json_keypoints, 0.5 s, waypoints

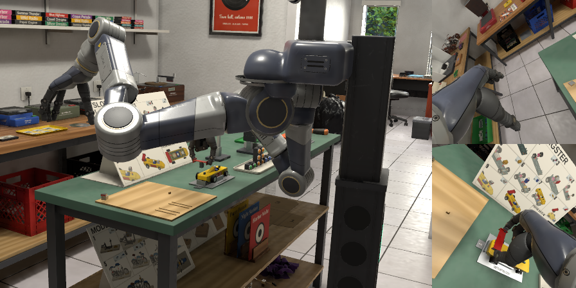R 405 -270 92, 3 0 -100, 99 -16 3, 29, tips 15 17 124, 15 77 125, 7 45 63, -10 42 56, -22 42 51. L 585 176 276, 0 0 -100, -100 0 0, 96, tips 15 12 123, 21 -106 124, 4 -106 125, -13 -107 122, -28 -104 102. Base. Camera -180 1237 499, 33 -92 -21, -94 -34 4
{"right": {"points": [400.7, -270.3, 211.6, 380.6, -266.4, 90.9, 428.5, -274.4, 92.4], "thumb": [14.7, 17.3, 124.1], "index": [15.3, 77.1, 125.1], "middle": [6.5, 44.7, 63.0], "ring": [-10.4, 42.3, 56.2], "little": [-21.8, 41.5, 51.0]}, "left": {"points": [585.2, 175.9, 395.6, 526.9, 175.9, 275.7, 642.9, 175.8, 275.4], "thumb": [15.1, 12.0, 123.1], "index": [21.1, -105.7, 124.2], "middle": [4.0, -106.2, 125.3], "ring": [-12.5, -106.9, 121.5], "little": [-28.1, -104.4, 102.2]}, "base": [0.0, 0.0, 0.000]}

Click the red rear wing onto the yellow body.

{"right": {"points": [396.3, -283.0, 204.2, 383.2, -280.7, 83.8, 416.3, -286.3, 84.7], "thumb": [16.8, 40.0, 119.2], "index": [18.1, 54.7, 120.1], "middle": [6.5, 44.5, 63.1], "ring": [-10.6, 42.6, 56.0], "little": [-21.3, 41.0, 51.6]}, "left": {"points": [585.8, 176.3, 395.2, 527.6, 176.3, 275.3, 643.6, 176.3, 275.1]}, "base": [0.1, -0.3, 0.000]}
